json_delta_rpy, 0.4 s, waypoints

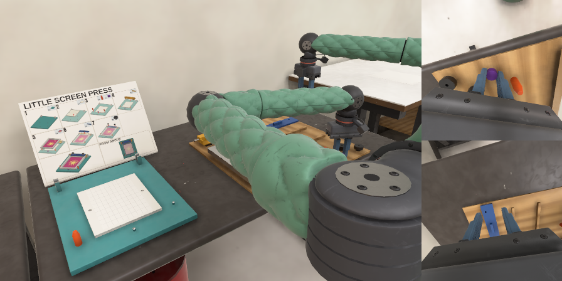R 884 -442 889, 0 0 -100, -100 -8 0, 44. L 558 -317 765, 0 0 -100, 42 91 0, 23. Base. Camera -89 522 1322, 80 -40 -45, -46 -88 -5

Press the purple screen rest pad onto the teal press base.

{"right": {"position": {"x": 0.1, "y": -0.1, "z": -0.1}}, "left": {"position": {"x": -0.1, "y": 17.5, "z": 61.0}, "rotation": {"roll": -0.1, "pitch": 0.0, "yaw": 0.0}, "grip": 0.00}}
